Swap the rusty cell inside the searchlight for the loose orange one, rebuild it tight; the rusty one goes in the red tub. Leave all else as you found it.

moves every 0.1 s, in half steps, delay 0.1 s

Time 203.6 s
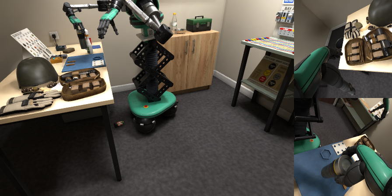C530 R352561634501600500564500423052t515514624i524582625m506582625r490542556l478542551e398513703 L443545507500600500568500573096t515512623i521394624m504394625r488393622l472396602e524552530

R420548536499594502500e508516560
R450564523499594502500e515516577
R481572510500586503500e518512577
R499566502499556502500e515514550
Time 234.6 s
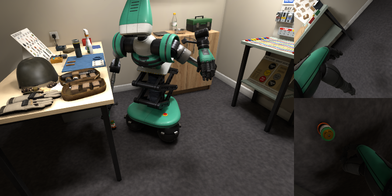C530 R375761601429558539525574437000t533578595i529610622m506540564r490537558l478538555e418640631 L573597470501600500495500600096t515512623i521394624m504394625r488393622l472396602e603616533

hold
Rt500498502i499500500m500500501
Rt499484516i498499501m499499512r500500501
Rt494457529i496498502m499511540l500500501
Rt489432527i496497502m500542556r500502505l501500502
Rt485430512i497497502m501564544r500501504l501501503
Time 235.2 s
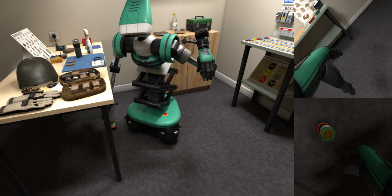C530 R375761601429558539525574437011t530549619i526609623m505543594r490538559l478538555e418640631 L573597470501600500495500600096t515512623i521394624m504394625r488393622l472396602e603616533

Rt488452499m501547519l501501503
Rt493477495m501528501r500500502l500501503
Rl500500501
Rt499497499r500501501l500500501
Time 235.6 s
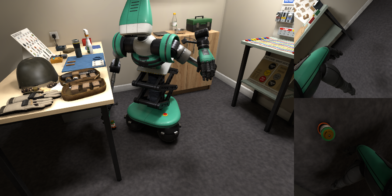C530 R375761601429558539525574437096t516490623i524606624m506603626r490539564l478539559e418640631 L573597470501600500495500600096t515512623i521394624m504394625r488393622l472396602e603616533

R503500500497506497500t500508501i500493501m500495500r500502502
R513500498488522489500t500510501i500487501m500488500
R524500497479538482500t500509501i500491501m500488500
R531502498473546476500t500506500i500495500m500495500
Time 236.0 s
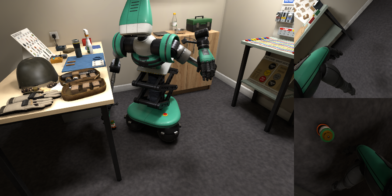C530 R377761601435563543522569431084t515497624i524595625m506597625r490540566l478539560e418639633 L573597470501600500495500600096t515512623i521394624m504394625r488393622l472396602e603616533

R531502498473548476500
R531502498473546476500t500509501i500496500m500497500r500500499l501501499
R528502498473546476500t500501500i500499500m500498500r499500500l501500500
R528502501473548476500
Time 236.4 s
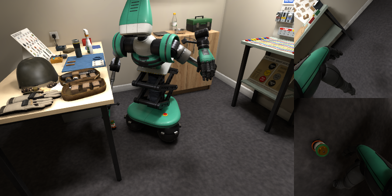C530 R385762601462580546507552415072t515505625i524591625m506592625r490541566l479539559e418637636 L573597470501600500495500600096t515512623i521394624m504394625r488393622l472396602e603616533

R530502502473548476500
R531504501473546476500
R531504504473546476500r501500500
R530504502472548478500
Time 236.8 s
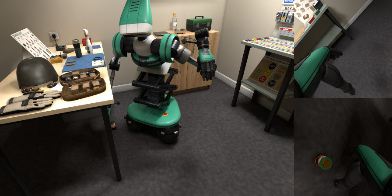C530 R392764601490592537485536408074t515502624i524592625m506592625r490540566l479539560e416635638 L573597470501600500495500600096t515512623i521394624m504394625r488393622l472396602e603616533

R529504504476542479500
R516502503485526487500
hold
hold
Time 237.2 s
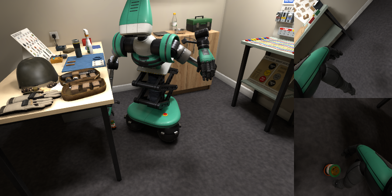C530 R397764601509597524466526410074t515502624i524592625m506592625r491540566l479539560e413633638 L573597470501600500495500600096t515512623i521394624m504394625r488393622l472396602e603616533

hold
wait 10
R503500500
hold
hold
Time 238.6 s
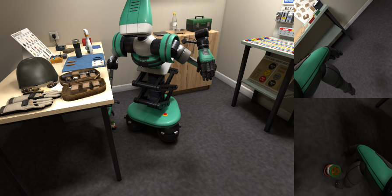C530 R397764601509597524466526410074t515502624i524592625m506592625r491540566l479539560e413633638 L573597470501600500495500600096t515512623i521394624m504394625r488393622l472396602e603616533

hold
Re487496494
R499502502500508500500t500502500m500499500e494500498
R499504504497526503500t500507500i500498500m500497500r499500499l500500499e516506506
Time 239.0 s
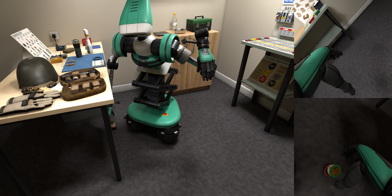C530 R397764601509597524466526410074t515502624i524592625m506592625r491540566l479539560e413633637 L573597470501600500495500600096t515512623i521394624m504394625r488393622l472396602e603616533

R499506507495544506500t500502500i500499500m500498500r499500500l500501500
R498506509492558509500i500498500e566520518
R495506509491568513500e580524518
R495508512491568513500
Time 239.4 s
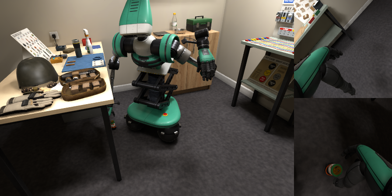C530 R397765601512597521447524419069t515505624i524590625m506590625r490540566l479540560e421636640 L573597470501600500495500600096t515512623i521394624m504394625r488393622l472396602e603616533

R499508513494560510500l500499500
R498506509495550509500
R501508508495550509500
R501508508495550509500
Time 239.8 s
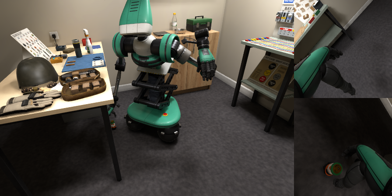C530 R396767603511599511417515446070t515505624i524590625m506590625r490540566l478539560e436641639 L573597470501600500495500600096t515512623i521394624m504394625r488393622l472396602e603616533

R501508508495550509500e561520473
R502508510496550507500e544516475
R501508508496550507500e525512477
R500506506495550509500e512510481
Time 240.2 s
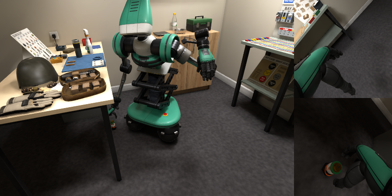C530 R397769605509600504403510478070t515505624i524590625m506590625r490540566l478539560e445644634 L573597470501600500495500600096t515512623i521394624m504394625r488393622l472396602e603616533

R499504504496540507500
R500502503497522503500
R500500500
R500500500
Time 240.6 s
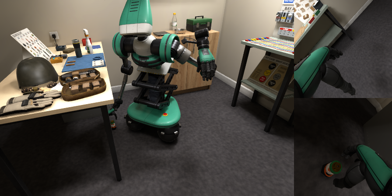C530 R396770606505600500400505501070t515505624i524590625m506590625r490540566l478539560e446645632 L573597470501600500495500600096t515512623i521394624m504394625r488393622l472396602e603616533

hold
Rt500503500i500498500m500498500
R497510497500500497500i500499500m500499500
R495522493501500493500t500509500i500496500m500496500r500500498l501501498
R495530493501500490500t500502500i500499500m500499500r501500500l501500500
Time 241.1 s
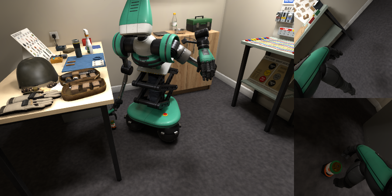C530 R396771605507600500400507501066t515507624i524588625m506588625r490540566l478539560e445646629 L573597470501600500495500600096t515512623i521394624m504394625r488393622l472396602e603616533

R495532496501500490500t500498500i500499500m500499500
R497532500r500500501l500500501
R500528500t500498500
R503524500
